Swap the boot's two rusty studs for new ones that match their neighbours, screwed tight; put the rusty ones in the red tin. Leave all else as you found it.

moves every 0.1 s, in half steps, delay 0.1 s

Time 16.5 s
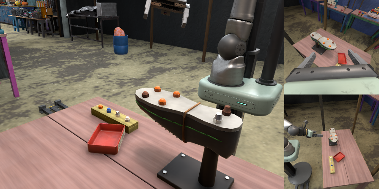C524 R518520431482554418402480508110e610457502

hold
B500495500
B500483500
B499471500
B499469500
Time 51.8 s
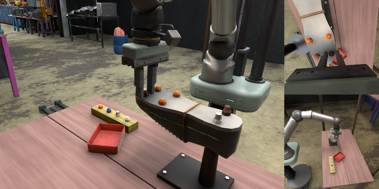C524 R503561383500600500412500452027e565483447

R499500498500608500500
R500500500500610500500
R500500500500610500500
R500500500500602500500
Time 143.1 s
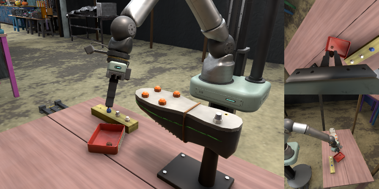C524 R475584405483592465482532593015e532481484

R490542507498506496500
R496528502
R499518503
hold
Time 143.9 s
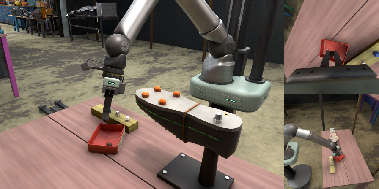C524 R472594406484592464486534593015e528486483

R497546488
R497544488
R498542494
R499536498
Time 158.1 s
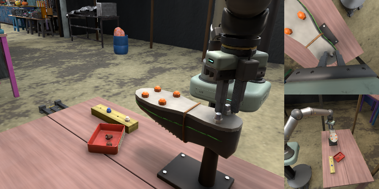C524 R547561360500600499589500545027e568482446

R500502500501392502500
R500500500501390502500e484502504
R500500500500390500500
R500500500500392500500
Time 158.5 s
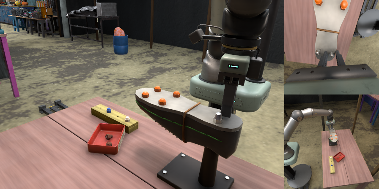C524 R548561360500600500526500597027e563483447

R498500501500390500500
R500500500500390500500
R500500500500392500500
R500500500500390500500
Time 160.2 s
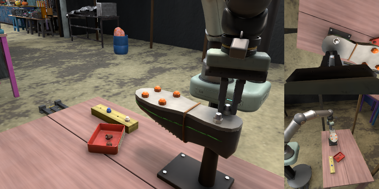C524 R548561360500600500415500552015e555485449

R500500500500608500500
R500500500500608500500
R500500500500610500500
R500500500500610500500
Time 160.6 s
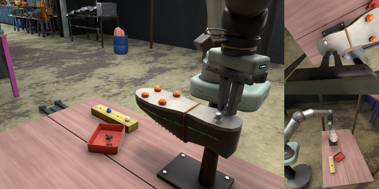C524 R548561360500600500481500598015e561483448

R500500500500610500500
R500500500500610500500
R500500500500610500500
R500500500500608500500
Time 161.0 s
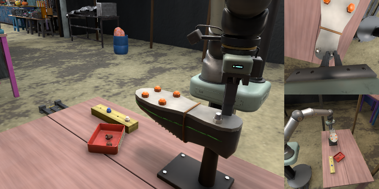C524 R548561360500600500560500580015e566482447

R500500500500608500500
R500500500500610500500
R499500498500610500500
R499500498500610500500
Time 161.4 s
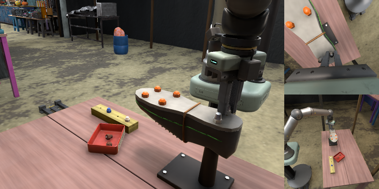C524 R548561360500600500600500509015e571482445

R499500498499610498500
R499500498499610498500
R499500498500610500500
R499500498500610500500
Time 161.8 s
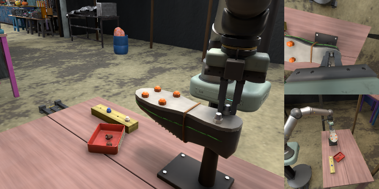C524 R548561360500600500573500432015e576482444

R499500498500608500500
R497500499500608500500
R497500499500610500500e529504492
R498500501500610500500
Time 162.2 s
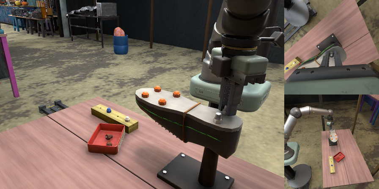C524 R548561360500600500498500400015e581483442

R498500501500610500500
R498500501500610500500
R498500501500610500500
R498500501500610500500
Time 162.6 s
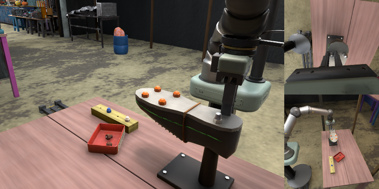C524 R548561360500600500432500427015e586484440

R498500501500610500500
R498500501500608500500
R498500501500608500500
R500500500500584500500
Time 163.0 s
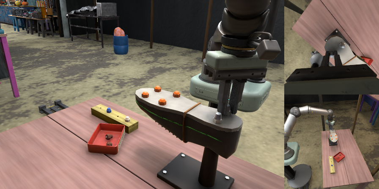C524 R548561360500600500400500501015e591486438

R500500500500540500500
R500500500500510500500
hold
hold
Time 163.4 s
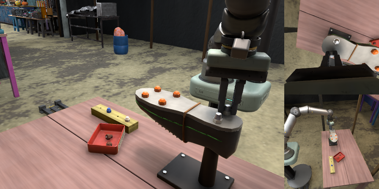C524 R548561360500600500404500529015e592486437

R500500500500500500512
hold
hold
hold
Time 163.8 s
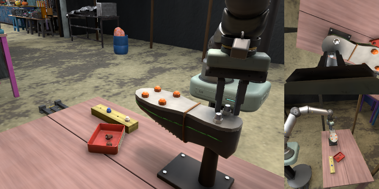C524 R548561360500600500404500530027e592486437

R500500500500474500500
R500500500500430500500
R500500500500400500500
R500500500500392500500
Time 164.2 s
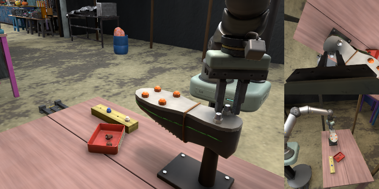C524 R548561360500600500401500484027e589485439

R500500500500392500500
R500500500500390500500
R500500500500390500500
R500500500500390500500
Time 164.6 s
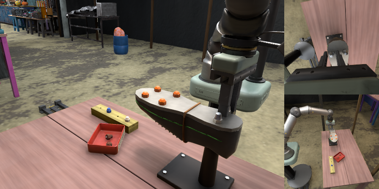C524 R548561360500600500454500411027e584483441

R500500500500390500500
R500500500500392500500
R500500500500392500500
R500500500500390500500
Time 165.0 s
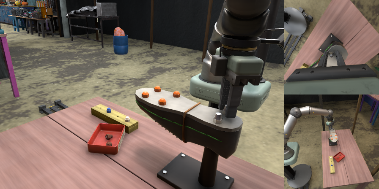C524 R548561360500600500535500406027e579482443

R500500500500390500500
R500500500500390500500
R498500501500390500500e485500506
R500500500500390500500
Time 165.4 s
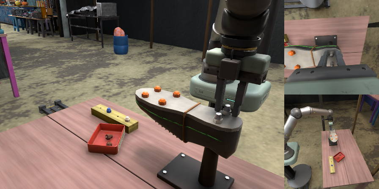C524 R547561360500600500589500454027e574482444

R502500499500392500500
R498500501500392500500
R500500500500390500500
R500500500498390501500
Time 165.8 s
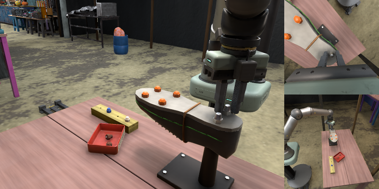C524 R548561360500600500589500545027e570482445

R500500500498390501500
R500500500500390500500
R500502500500392500500
R500500500500392500500
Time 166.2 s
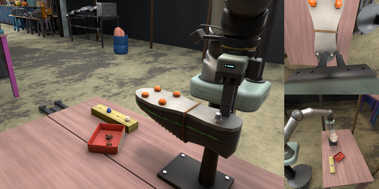C524 R547561360500600499527500596027e564483447

R500498500501390502500
R500500500501390502500
R500502500500390500500
R500502500500392500500
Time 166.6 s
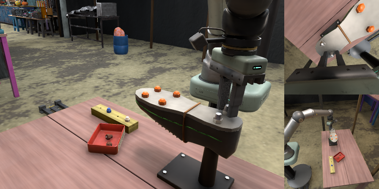C524 R547561360500600500446500584027e559484448

R500500500500392500500
R500498500500390500500
R500500500500414500500
R500500500500460500500
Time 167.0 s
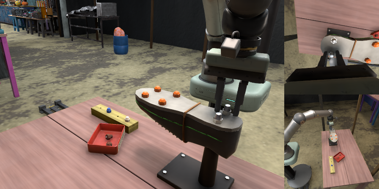C524 R547561360500600500406500533027e554486449

hold
hold
R500500500499500498473
hold
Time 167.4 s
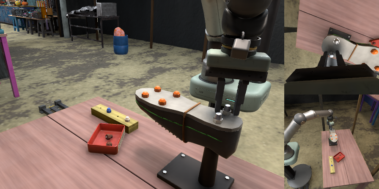C524 R548561360500600500404500529018e554486449

hold
hold
R500500500500508500500
R500500500500548500500
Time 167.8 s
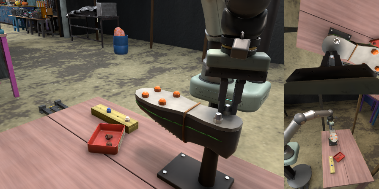C524 R548561360500600500405500531015e554486449

R500500500500588500500
R500500500500606500500
R500500500500610500500
R500500500500610500500
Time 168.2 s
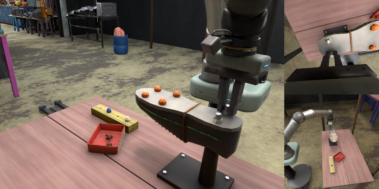C524 R548561360500600499461501592015e559484448

R500500500500608500500
R500500500500608500500
R500500500500610500500
R500500500499610498500
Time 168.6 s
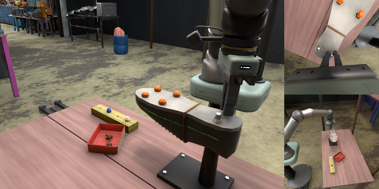C524 R548561360500600500542500591015e564483447

R500500500499610498500
R500500500500610500500
R500500500500610500500
R500500500499610498500
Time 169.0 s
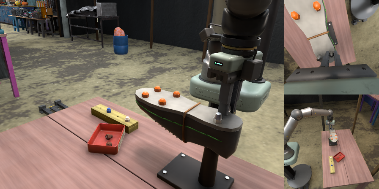C524 R548561360500600500592500539015e569482446

R500500500499610498500
R499500498500608500500
R499500498500608500500
R499500498499610498500
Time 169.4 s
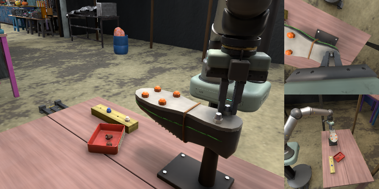C524 R548561360500600500586500449015e574482444

R499500498499610498500
R499500498500610500500
R499500498500610500500
R497500499499610498500
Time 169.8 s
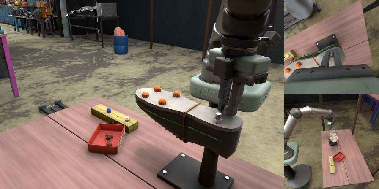C524 R548561360500600500529500404015e579482443

R498500501499610498500e528504490
R498500501500610500500
R498500501500610500500
R498500501500610500500
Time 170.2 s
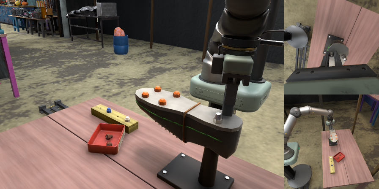C524 R548561360500600499440500420015e585483441

R498500501500608500500
R498500501500608500500
R498500501500610500500
R498500501500610500500
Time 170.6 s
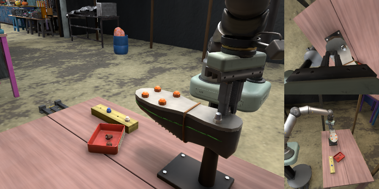C524 R548561360500600499400500491015e590485439

R498500501502602499500
R500500500500564500500
R500500500500522500500
hold
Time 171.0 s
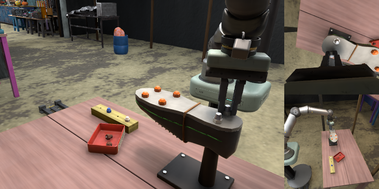C524 R548561360500600500405500530015e592486437

hold
R500500500500500500512
hold
hold
hold
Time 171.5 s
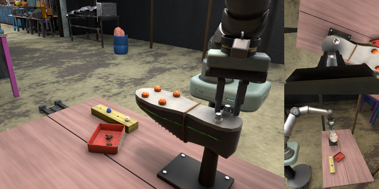C524 R548561360500600499405500530027e592486437

R500500500500476500500
R500500500500432500500
R500500500500404500500
R500500500500396500500
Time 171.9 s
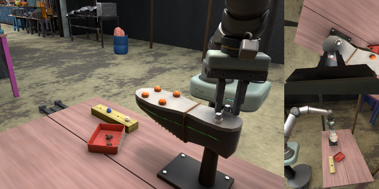C524 R548561360500600499400500496027e590485439

R500500500500394500500
R498500501500394500500
R500500500500394500500
R500500500500394500500
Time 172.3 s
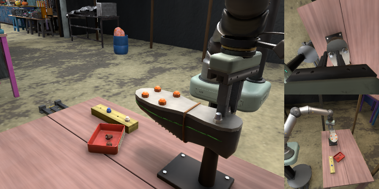C524 R548561360500600500441500419027e584483441

R500500500500396500500
R500500500500396500500
R500500500500394500500
R500500500498394501500
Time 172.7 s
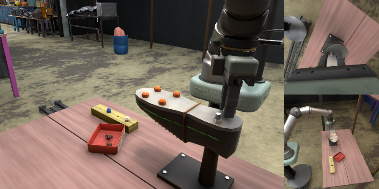C524 R548561360500600500507500400027e579483442

R500500500498396501500
R501500502500396500500
R500500500500394500500
R500500500500394500500
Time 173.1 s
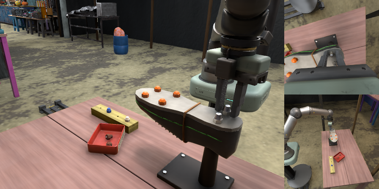C524 R548561360500600499577499436027e575482444

R500500500501396502500
R500502500501394502500
R500500500500394500500
R500500500500396500500
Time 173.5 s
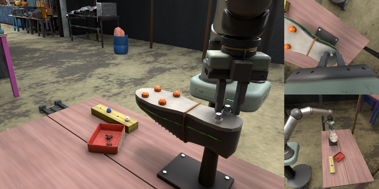C524 R548561360500600500598500522027e570482446

R500500500500396500500
R500500500500394500500
R500500500500394500500
R500500500500396500500e486502504
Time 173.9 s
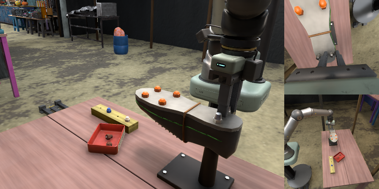C524 R548561360500600500552500585027e565483447

R500500500498396501500
R500500500498394501500
R500500500500418500500
R500500500500462500500
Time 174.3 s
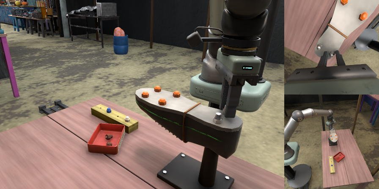C524 R548561360500600499482501598027e561483448

hold
R500500500
hold
R500500500500500500473
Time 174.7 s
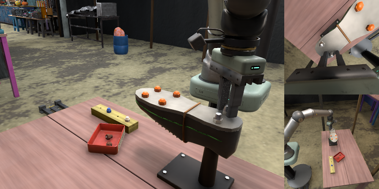C524 R547561360500600499478501598027e561483448

hold
hold
hold
R500500500500524500500
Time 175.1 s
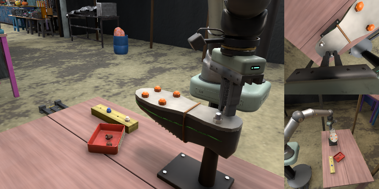C524 R547561360500600499480501598015e561483448

R500500500500568500500
R500500500502596499500
R500500500502604499500
R500500500500606500500
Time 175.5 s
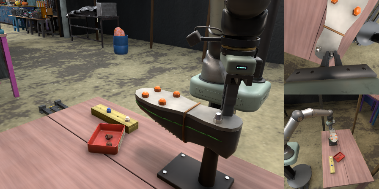C524 R547561360500600499540500592015e565482447

R500500500500606500500
R500500500502606499500
R500500500500606500500
R499500498500606500500
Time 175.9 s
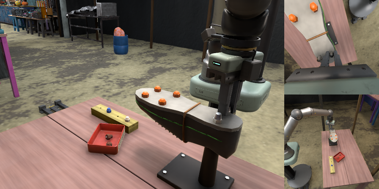C524 R548561360500600500597500524015e570482446

R499500498499606498500
R499500498499606498500
R499500498499606498500
R499500498500606500500
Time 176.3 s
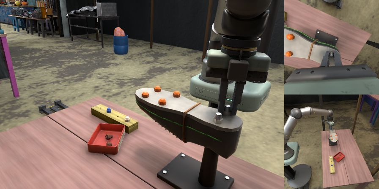C524 R548561360500600500590500455015e575482444

R499500498500606500500
R499500498499606498500
R499500498499606498500
R497500499500606500500
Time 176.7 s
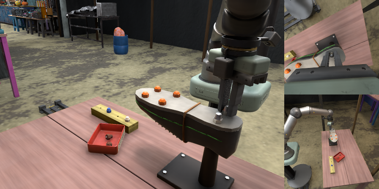C524 R548561360500600500529500404015e579482443

R497500499500604500500
R497500499500606500500
R498500501500606500500
R498500501500606500500
